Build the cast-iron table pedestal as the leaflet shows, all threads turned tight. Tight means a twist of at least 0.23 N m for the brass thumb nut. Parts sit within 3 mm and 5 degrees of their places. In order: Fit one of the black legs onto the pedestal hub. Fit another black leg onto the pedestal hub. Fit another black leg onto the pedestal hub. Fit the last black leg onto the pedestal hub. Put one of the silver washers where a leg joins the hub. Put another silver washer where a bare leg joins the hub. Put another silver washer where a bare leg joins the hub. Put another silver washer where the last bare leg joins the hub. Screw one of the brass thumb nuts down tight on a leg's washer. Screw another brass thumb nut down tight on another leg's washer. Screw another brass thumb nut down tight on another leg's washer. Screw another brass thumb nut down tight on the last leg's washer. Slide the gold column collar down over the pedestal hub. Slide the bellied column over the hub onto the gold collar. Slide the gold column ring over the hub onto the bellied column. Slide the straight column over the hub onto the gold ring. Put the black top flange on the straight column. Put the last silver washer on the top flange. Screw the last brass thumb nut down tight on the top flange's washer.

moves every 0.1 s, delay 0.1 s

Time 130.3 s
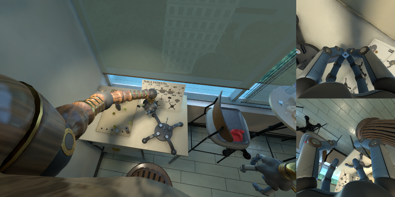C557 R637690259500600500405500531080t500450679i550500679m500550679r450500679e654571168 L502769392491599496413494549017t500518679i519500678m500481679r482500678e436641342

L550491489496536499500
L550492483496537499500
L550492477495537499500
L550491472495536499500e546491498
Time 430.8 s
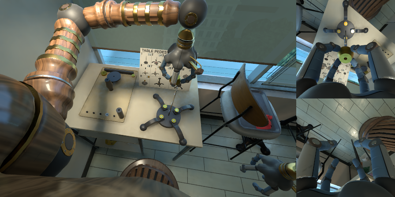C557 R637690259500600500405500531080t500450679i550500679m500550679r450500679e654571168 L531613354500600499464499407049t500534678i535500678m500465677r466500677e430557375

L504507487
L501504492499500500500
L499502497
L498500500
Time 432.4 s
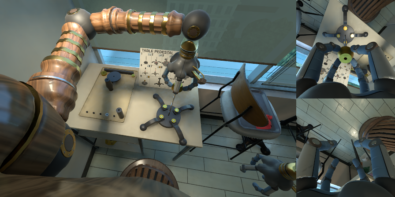C557 R637690259500600500405500531080t500450679i550500679m500550679r450500679e654571169 L534618349500600498464498407049t500534678i535500678m500465677r466501677e434561376

L497501499t499479490
Lt499479490
L498499499t499479490
Lt499479490
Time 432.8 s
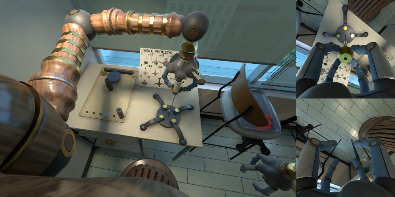C557 R637690259500600500405500531080t500450679i550500679m500550679r450500679e654571169 L534620349500600498464498407049t500534678i535500678m500465677r466501677e433561376

Lt499479490i480501491
L498499499t499479490
L498507499t499479490
L499515499t499479490r531501483e501505500
L499516499499500502500t499479490i480502491e507505500
L500511500498500505500t499479490
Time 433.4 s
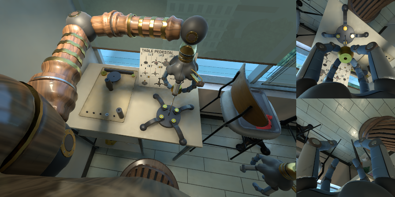C557 R637690259500600500405500531080t500450679i550500679m500550679r450500679e654571169 L534623349500600498464498407049t500534678i535499678m500465677r466501677e433563376

L502506501495500512500t499479490
Re501502502 L503500501492500518500t499479490e542482501
L504497501491500521500t498479489r530500483e547467499
L504497501491500521500t498478488m497525487r532500481e550461495
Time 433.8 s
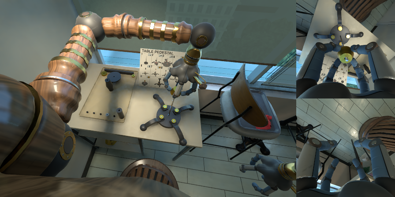C557 R637691259500600500405500531080t500450679i550500679m500550679r450500679e654571169 L534628349483598491466485407049t500535679i535500677m499466676r466501678e444562376

L503498501492500518500t498481490i479502490m499525487r527499484e546470493
L503502500494500515500t498481490e541480492
L501514499496500509500t498482490m501525487r526498485e531485493
L500528499t498481490i480504491m502524488r526497485e518497496
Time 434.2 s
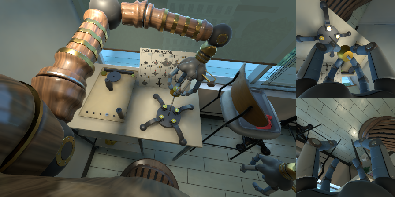C557 R637690259500600500405500531080t500450679i550500679m500550679r450500679e654571168 L535627349457588479473465410045t500532677i534499677m496468676r470503675e462548374

L499537499t498481490i481504492m504524488e513513499
L499539499t498481490r526495484e509524501
L499539499t498481490m504524488r526495485e508525501
L499539498t498481490i480504492e509525500
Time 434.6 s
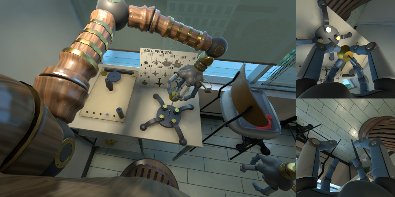C557 R637690259500600500405500531080t500450679i550500679m500550679r450500679e654571169 L535641350455586478473463411045t500533677i534499676m496468676r470503676e467550373

L499539498t498481490m504524488e510525499
L499538498t498481490m504524488e511525499
L499538498t498481490m504524488e509523498
L499537498t498481490e512522497
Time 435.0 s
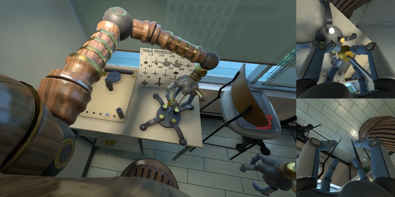C557 R637691259500600500405500531080t500450679i550500679m500550679r450500679e654571168 L535657349455586478474463411045t500532677i535501677m498468676r470501676e469560373

L499537498t498481490i478501491
L500536498t498481490r524498486e508533496
L499537498t498481490i478499490r524499486
L499537498t498481490
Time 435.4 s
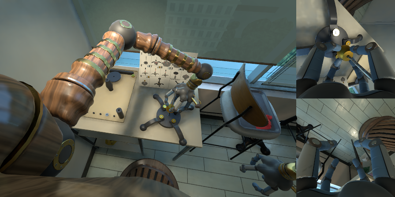C557 R637691259500600500405500531080t500450679i550500679m500550679r450500679e654571169 L535674350454586478474463411045t500532677i535502677m500468676r471500676e471571372

L499534498t498482490
L499528498t498482490
L499520498t498482490
L499514498t498482491i477498490r524500487e508507497
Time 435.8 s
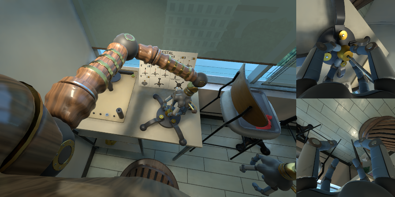C557 R637691259500600500405500531080t500450679i550500679m500550679r450500679e653571168 L535689349454586478474463411045t500532677i535502677m500468676r471500675e473582370

L499511498t498482490e508506497
L500509498t498482491i477498489r523500487
L499505498t498482491
Lt498482491
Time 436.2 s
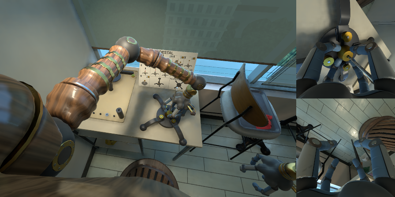C557 R637690259500600500405500531080t500450679i550500679m500550679r450500679e653571168 L535694349455586478473464411045t500532677i535501677m500468676r471500676e474584369

Lt498482491
Lt498482491i477498489
L499500498t499486493i482498492m501519491r518500490
Lt500495498i494499498m500507498r506500497
Lt500501500i501500500m500499500r499500500
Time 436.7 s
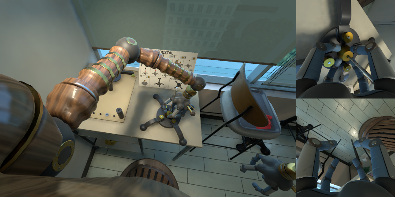C557 R637691259500600500405500531080t500450679i550500679m500550679r450500679e654571168 L535694349455587478473464411045t500532677i535501677m500467676r470500676e474584369

L499500498500500501500t500501500r499500500
L498500499t500503500i502500500m500499499r499500500
Lt500503500i503500501m500499500r498500500
Lt500507500i508500501m501494500r493500500
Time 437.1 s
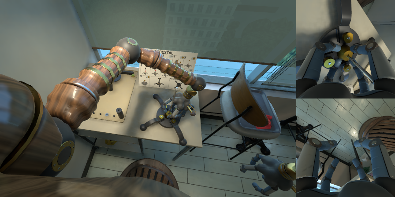C557 R637691259500600500405500531080t500450679i550500679m500550679r450500679e653571169 L535695349454586478474464411050t500534677i536501677m499465676r468500676e475585369

Lt500509501i512499501m501489501r489500501
Lt500508501i514499502m501487502r490500502
Lt500505501i514499503m501486503r493500502
L499500500t500503501i513498503m501486504
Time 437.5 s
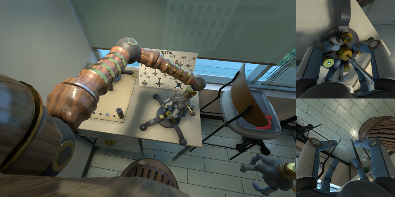C557 R637691259500600500405500531080t500450679i550500679m500550679r450500679e654571169 L535694349454586478474463411065t500543678i542501676m500459676r458500677e475585369

L499498500i513498503m501487504r497500501
L500494500i512498504m501487505
L505484503i510498503
L513475506i506498502m501492502
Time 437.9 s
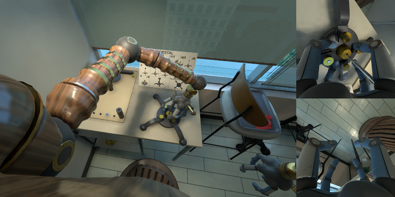C557 R637691259500600500405500531080t500450679i550500679m500550679r450500679e654571169 L535692350454586478474464411078t500545679i553500680m500448680r455500679e475584370

L527472512i494500499m500504499e523486495
L536475518i491501498m500509498e534490490
L529480524i491501498m500509498e528494490
L512484528e514494495
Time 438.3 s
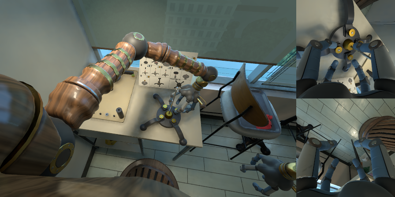C557 R637690259500600500405500531080t500450679i550500679m500550679r450500679e653571169 L548680356454586478474463411075t500546679i549500679m500450680r454500679e483578368

L486488536i498500500e492493504
L465490541e475491511
L453491543e465491513
L449492541e462492512
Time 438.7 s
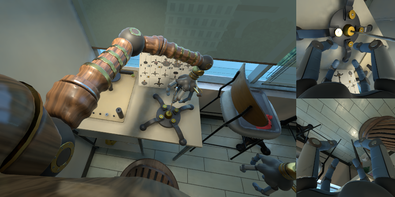C557 R636690259500600500405500531080t500450679i550500679m500550679r450500679e653570169 L540675373454586478474463411072t500546679i546500679m500453679r454500679e479574369

L447491539e463490511
L446492536e463491509
L445490533e461490507
L443490531e459491505
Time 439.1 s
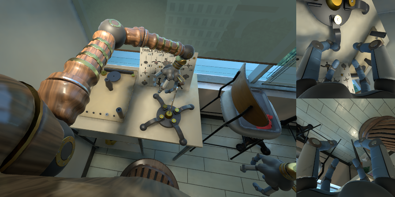C557 R637690259500600500405500531080t500450679i550500679m500550679r450500679e653571168 L517672390454586478474463411072t500546679i546500679m500453679r454500679e461570374

L440492528e458490503
L439491526e461489502
L439491524e460488499
L439491522e460490498
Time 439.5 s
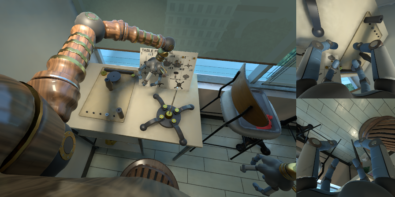C557 R637690259500600500405500531080t500450679i550500679m500550679r450500679e654570168 L492668402454586478474463411072t500546679i546500679m500453679r454500679e441563376

L438490520e462489496
L437492517500500501500e462491494
L436490514e459489491
L435491510e459488489
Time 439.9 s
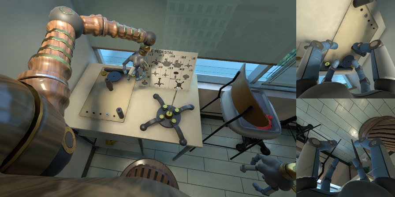C557 R637690259500600500405500531080t500450679i550500679m500550679r450500679e654571168 L464665411454586478474463411072t500546679i546500679m500454679r454500679e421559374

L434492505e459489487
L435492500501500501500e459490485
L438496497e462491484
L444502496e468495485
